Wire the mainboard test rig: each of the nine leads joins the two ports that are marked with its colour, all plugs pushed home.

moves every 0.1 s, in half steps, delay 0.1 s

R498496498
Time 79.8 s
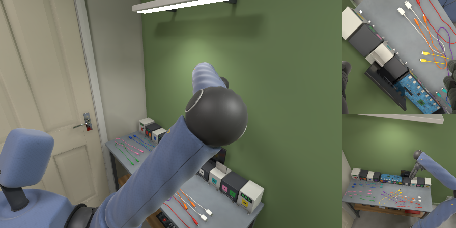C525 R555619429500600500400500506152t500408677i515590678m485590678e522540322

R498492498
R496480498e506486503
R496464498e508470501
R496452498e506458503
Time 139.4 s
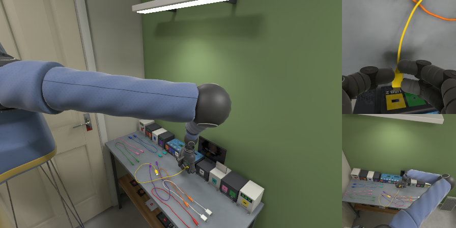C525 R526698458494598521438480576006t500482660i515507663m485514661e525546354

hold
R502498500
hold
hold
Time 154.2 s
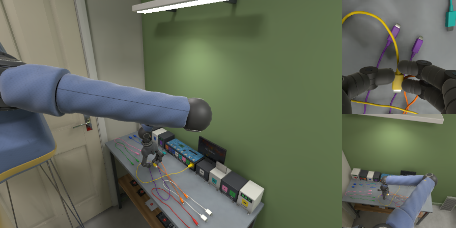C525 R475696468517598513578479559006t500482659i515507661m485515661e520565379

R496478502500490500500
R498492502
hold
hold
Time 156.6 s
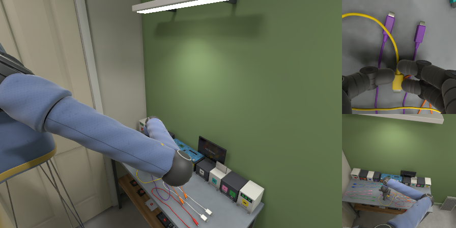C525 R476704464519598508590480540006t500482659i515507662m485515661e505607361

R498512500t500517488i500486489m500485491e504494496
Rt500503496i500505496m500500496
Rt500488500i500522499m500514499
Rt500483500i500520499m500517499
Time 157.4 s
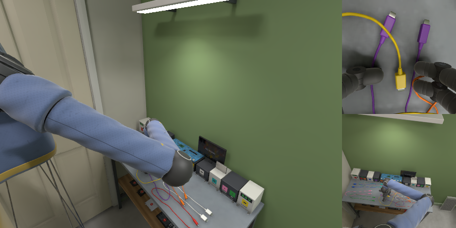C525 R476707464519598508590480539044t500466658i515532660m485533660e505607361

R498488500t500498501m500499500
R498478500t500499501e499502494
R500468496502498500500t500501500
R501474494t500502500
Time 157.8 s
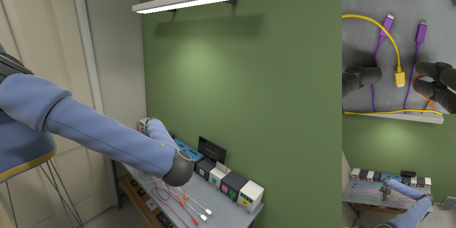C525 R476704464518598509590480539047t500464659i515532660m485533660e505607360

R500486498
R498494500
Rt500501500
hold
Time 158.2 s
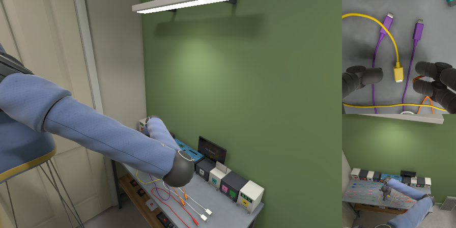C525 R477702463518598509589480540045t500465659i515532660m485533660e506606359

Rt500498500i500503501m500503501
R498490500500492500500t500495507i500507511m500506510e508484497
R498478500500482498500t500490513i500506510e520462498
R500470500500476496500t500493511i500505508m500505508e528448497
R502466504503474492500t500496506i500504505m500505505e523456490
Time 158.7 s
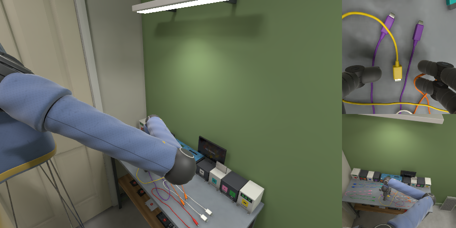C525 R477700463518598510587479545056t500460666i515539669m485538668e508602359

R503468506507476489500
R507474509512480483500t500497501i500502502
R509478511514484481500t500500499
R509480513516486482500t500501499
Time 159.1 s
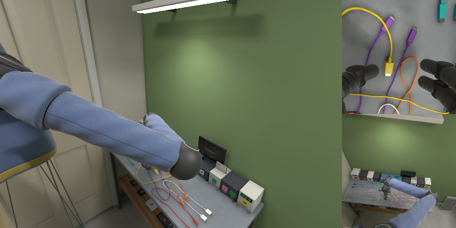C525 R479694465524595519575469558065t500456672i515543673m485543673e511596356

R511480513516488482500t500501499
R509482513518488482500t500499500
R507484511516490486500
R505486507511492489500
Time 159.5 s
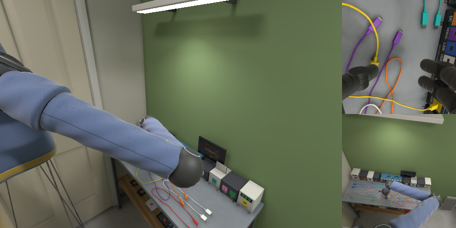C525 R481690468534588532564453561065t500456672i515543673m485544673e510596348

R500490502507496495500
hold
hold
hold
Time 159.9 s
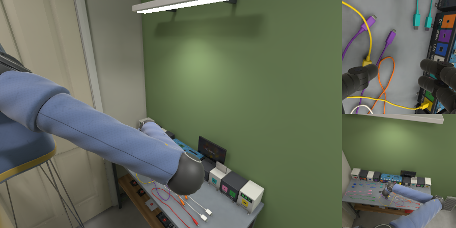C525 R483689469537585537560447561066t500455672i515543673m485544673e510596342

hold
hold
hold
R496494502
hold
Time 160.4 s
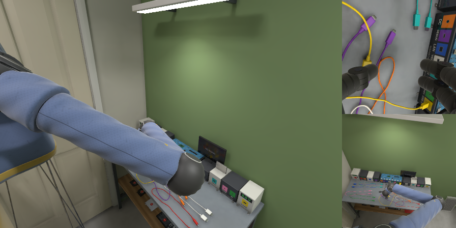C525 R483689469537585538560447560066t500455672i515543673m485544673e510596342

hold
R496498498498502502500t500501498i500499497m500498497
R497498494493504505500t500506493i500490487m500490487
R497498492489506511500t500512487i500488487m500488487
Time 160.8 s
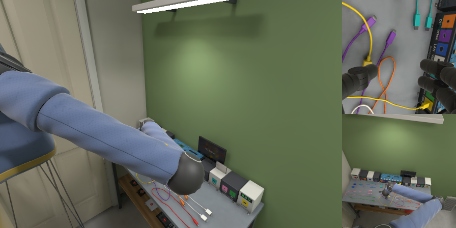C525 R482688469536586537561448560064t500456671i515542672m485542671e510596343

R497498490486508515500t500511489i500489491m500489491
R495498485484508514500i500491497m500491497e509488533
R495498485484510516500t500503498i500494499m500494499e509486533
R495498485484510516500t500503500i500495500m500495500e507486531
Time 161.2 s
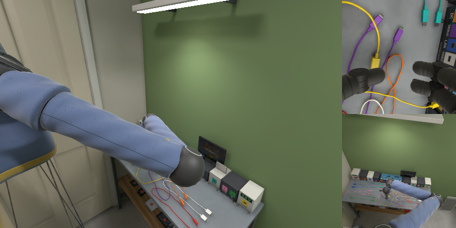C525 R482689466529592527569461561037t500469658i515528660m485528660e511595349

R495498485482510516500t500505501i500496500m500496500e515474532
R495496485484510516500t500503500i500501500m500501500e519460528
R497498486484510518500t500506498i500497498m500497498e519456526
R497498486484508518500t500502500i500498500m500498500e518456524
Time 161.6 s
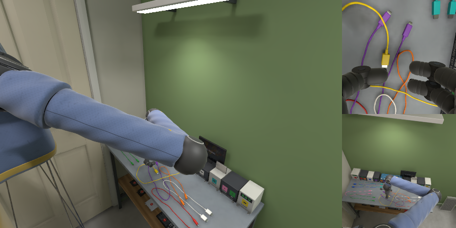C525 R481689462517598513578479559029t500473658i515524660m485524660e515587357

R495498487486508519500t500504499i500496499m500496499e516456520
R495498487488508517500t500511495i500490496m500490496e514458518
R497498488488508515500t500502500i500499500m500499500e512462515
R497498490491506513500t500498502i500503502m500503502e509470511
